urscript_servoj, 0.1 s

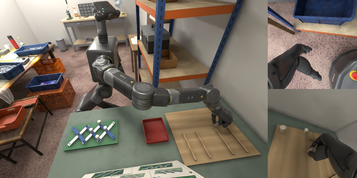R joints 95 52 -99 61 70 -53 43, 654 -474 882, 0 0 -100, 91 -42 0, 3, tips 15 34 124, 16 59 126, 6 44 70, -10 40 62, -21 39 56. L joints -1 42 -62 47 56 -7 65, 103 400 347, -26 -48 -84, -57 -62 54, 96, tips 15 12 123, 21 -106 124, 4 -106 125, -13 -107 122, -28 -104 102. Torso joints 239. Base. Camera 227 -845 1472, -2 76 -65, 100 -2 -6
servoj([1.6652, 0.9099, -1.7199, 1.0651, 1.2210, -0.9282, 0.7459]) # right
rq_move(248) # right
set_thumb([0.015, 0.034, 0.124]) # right
set_index([0.016, 0.059, 0.126]) # right
set_middle([0.006, 0.044, 0.070]) # right
set_ring([-0.010, 0.040, 0.062]) # right
set_little([-0.021, 0.039, 0.056]) # right
servoj([-0.0241, 0.7297, -1.0736, 0.8285, 0.9844, -0.1160, 1.1291]) # left
rq_move(0) # left
set_thumb([0.015, 0.012, 0.123]) # left
set_index([0.021, -0.106, 0.124]) # left
set_middle([0.004, -0.106, 0.125]) # left
set_ring([-0.013, -0.107, 0.122]) # left
set_little([-0.028, -0.104, 0.102]) # left
set_torso([0.239])
set_base([0.000, 0.000, 0.0000])

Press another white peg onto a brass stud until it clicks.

servoj([1.7011, 0.9151, -1.7094, 1.0734, 1.2321, -0.9707, 0.7276]) # right
rq_move(255) # right
set_thumb([0.016, 0.039, 0.123]) # right
set_index([0.017, 0.053, 0.125]) # right
set_middle([0.006, 0.044, 0.069]) # right
set_ring([-0.010, 0.041, 0.061]) # right
set_little([-0.021, 0.040, 0.056]) # right
servoj([-0.0231, 0.7294, -1.0759, 0.8273, 0.9864, -0.1151, 1.1286]) # left
